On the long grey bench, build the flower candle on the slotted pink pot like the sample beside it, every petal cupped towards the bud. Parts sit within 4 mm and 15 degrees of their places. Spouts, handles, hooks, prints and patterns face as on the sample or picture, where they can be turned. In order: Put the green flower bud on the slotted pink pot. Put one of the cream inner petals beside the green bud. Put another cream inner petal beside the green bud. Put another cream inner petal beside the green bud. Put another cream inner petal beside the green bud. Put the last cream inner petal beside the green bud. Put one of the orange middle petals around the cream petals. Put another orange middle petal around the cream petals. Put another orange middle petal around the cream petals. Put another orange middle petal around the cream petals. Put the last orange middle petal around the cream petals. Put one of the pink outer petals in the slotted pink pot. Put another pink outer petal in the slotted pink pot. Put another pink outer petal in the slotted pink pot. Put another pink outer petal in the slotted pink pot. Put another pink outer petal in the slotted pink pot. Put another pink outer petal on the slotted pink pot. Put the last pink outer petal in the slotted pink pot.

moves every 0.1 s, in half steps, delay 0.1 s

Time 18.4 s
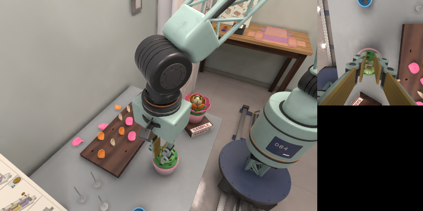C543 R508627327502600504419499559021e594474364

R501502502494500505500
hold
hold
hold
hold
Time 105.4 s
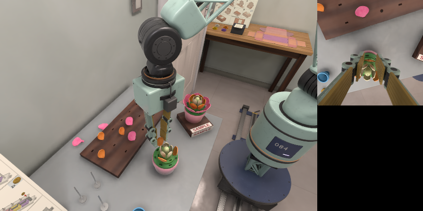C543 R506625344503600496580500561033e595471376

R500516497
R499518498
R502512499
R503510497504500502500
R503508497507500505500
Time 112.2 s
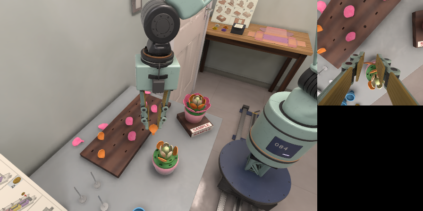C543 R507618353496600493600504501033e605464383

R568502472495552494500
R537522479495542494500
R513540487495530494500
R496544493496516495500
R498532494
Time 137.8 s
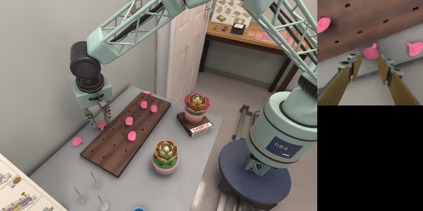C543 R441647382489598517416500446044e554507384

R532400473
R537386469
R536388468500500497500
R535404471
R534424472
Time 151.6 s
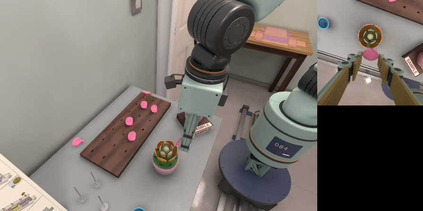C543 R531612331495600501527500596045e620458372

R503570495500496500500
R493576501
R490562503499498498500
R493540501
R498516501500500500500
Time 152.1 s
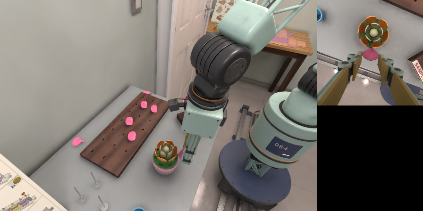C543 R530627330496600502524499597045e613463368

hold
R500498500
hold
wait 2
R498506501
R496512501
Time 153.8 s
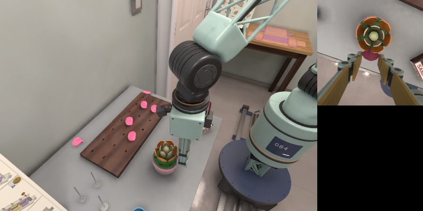C543 R528632331506600499525499597045e603468368

hold
R500500500500500500507
hold
hold
hold
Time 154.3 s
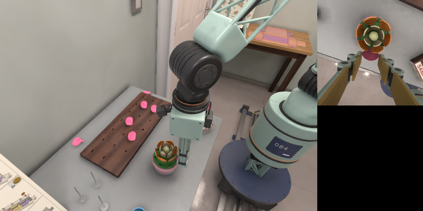C543 R528632331506600499525499597051e603468368

hold
hold
R502486499
R506470498
R512452498497494503500
R513448503493486504500
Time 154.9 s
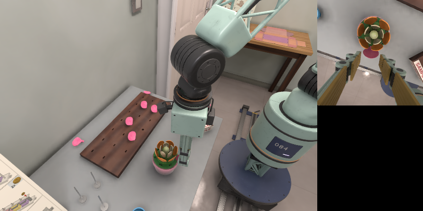C543 R529627330505600499524500597052e605467368

R500460526491480505500
R485486554489476506500
R470508587488472507500
R463514609488470510500
R454518621487470513500
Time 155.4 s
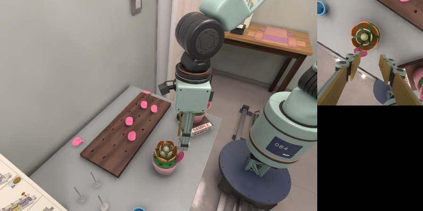C543 R526622344500600490503510599052e611461378

R454520623490472513500
R455522625492472512500
R456522622493472514500
R453524625494474515500
R453526625494474515500
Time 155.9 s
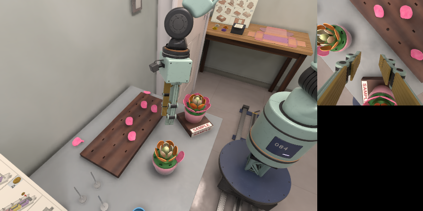C543 R514628376494597478475520595052e604463397

R451526623494474515500
R453526622496474517500
R454526623496476517500
R453526625495476519500
R453526622495474519500
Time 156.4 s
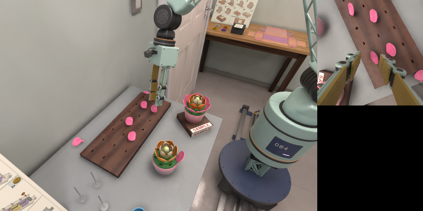C543 R500635412487593467448522583052e592471423

R454526621495474519500
R457526614495474519500
R461524600497476521500
R472518573497478521500
R483516545498480520500
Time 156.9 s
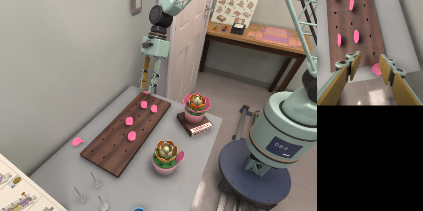C543 R490641439481588457427516566052e583483444

R492514522500486516500
R497512505500492510500
R499508498499496506500
hold
hold
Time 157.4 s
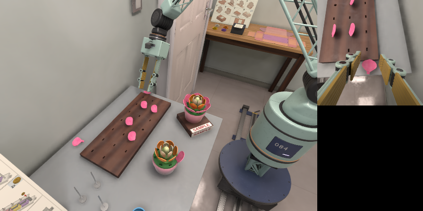C543 R488643442477586454421511560052e582485448

hold
R500506500
R502512499
R500520500
R501524502
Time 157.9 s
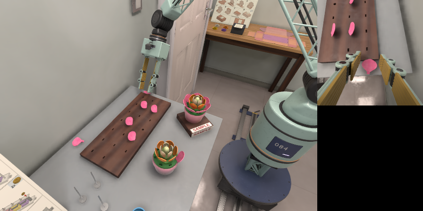C543 R488645441477586454421511560052e581486448

R501522502
R502514499
hold
hold
hold
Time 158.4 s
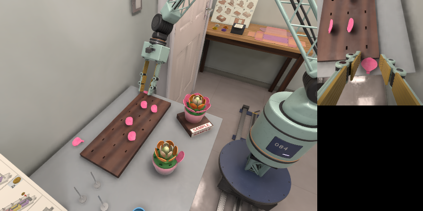C543 R489649442477586454421511560052e580487449

R500500500500502500493
hold
hold
hold
hold
hold
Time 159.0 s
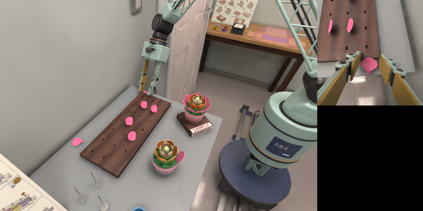C543 R489649442477586455421511561052e580487449

hold
hold
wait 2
R500500500500500500503
hold
hold
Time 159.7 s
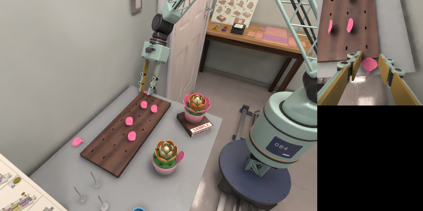C543 R489649442477586455421511561048e580487449

hold
hold
hold
R500500500500500500496
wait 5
R507486502
R512472505502504499500
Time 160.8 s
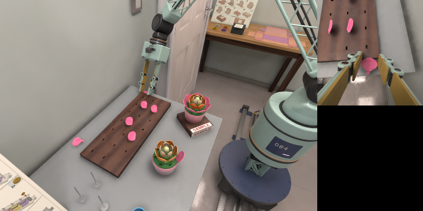C543 R489649442477586455421511561045e580487449

R515460506504516492500
R510464502507530484500
R492476499509538480500
R473492496509544480500
R459504498509546480500
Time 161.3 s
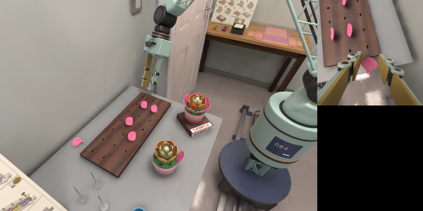C543 R490641442477590464439515577045e586480441

R458504496510546484500
R458508496511546485500
R459510495511546488500
R458510496510546490500
R458510496511546491500
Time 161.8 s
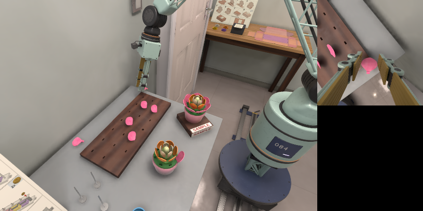C543 R479643441479596481478515596045e580482433

R459512495512546493500
R461512493512546495500
R462510495512544498500
R466512497512544498500
R476516493510544500500
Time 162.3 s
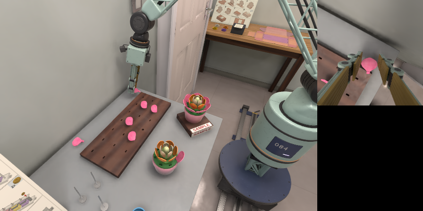C543 R468645440481598498519506598045e573487424

R486520493511546501500
R500522490510534502500
R508524491507518502500
R511518494
R506508498
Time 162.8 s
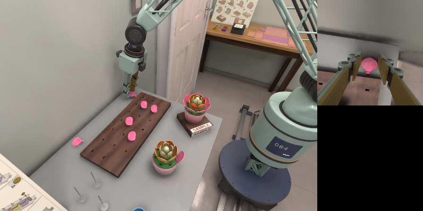C543 R467651438482598510546500589045e569489418

hold
hold
R503502500
R504502499
hold
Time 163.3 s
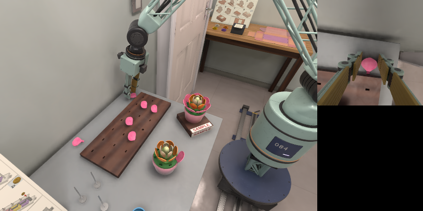C543 R468651438481598510546500589045e570489418

R503498497
R503496497
R503492497
R506490498
R507488496
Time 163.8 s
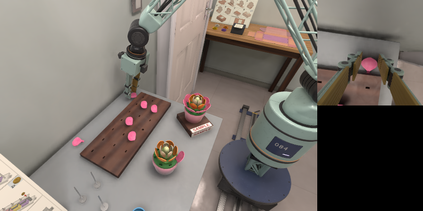C543 R469650438481598510546500589045e571488418

R507488496
R507488496
R509490495
R511490494
R512492493
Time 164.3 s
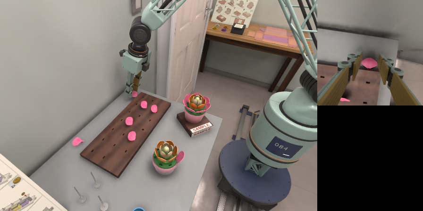C543 R471647437481598510546500589045e573486417

R512494493
hold
R502500499
hold
hold
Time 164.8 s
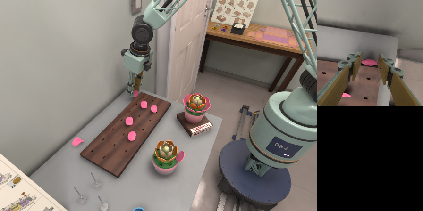C543 R473646436481598510546500589045e575484417

R497486503
R494472502499502498500
R489452506497506500500
R490444503497512500500
R500450487496520498500
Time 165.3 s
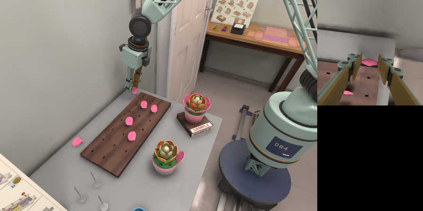C543 R471639436482598510549500587045e577482417

R514466460495526497500
R531478430493530498500
R546478408493532498500
R555482394493534495500
R556482389493534495500
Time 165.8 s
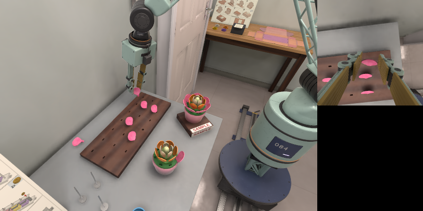C543 R478631421485599509569504572045e583477410

R558484388493532495500
R559484386492532494500
R559486386492532494500
R559486386492532494500
R559486386492532494500
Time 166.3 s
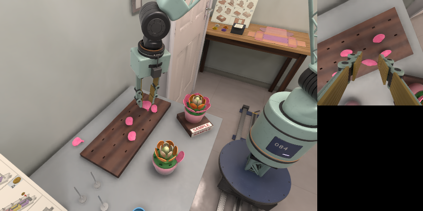C543 R495626389491599508589505545045e595469393

R559488386492532494500
R559486386492534494500
R557488390492534494500
R549492402492532494500
R541496417492530494500
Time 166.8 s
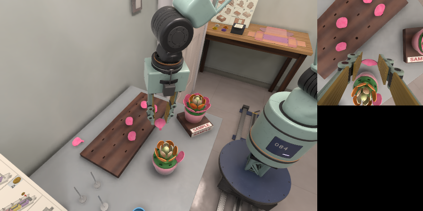C543 R510623360495600506599503516045e603465381

R527508444494528492500
R513520466494526492500
R503526485495516494500
R502526493
R500518497
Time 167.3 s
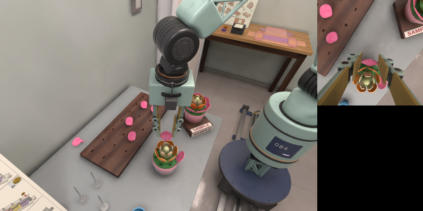C543 R513626352500600504600500498045e601467377

R500506500498500501500
hold
hold
hold
hold
